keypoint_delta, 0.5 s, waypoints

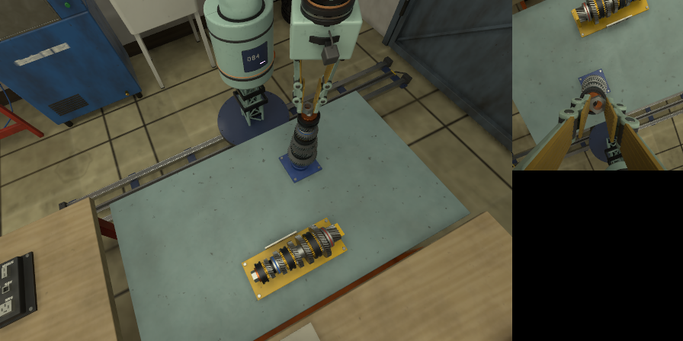R 99 516 443, -1 100 -1, -100 -1 6, 29. Camera 1618, -7 90 44, 100 7 0

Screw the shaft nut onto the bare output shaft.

R507508505491499503514500501
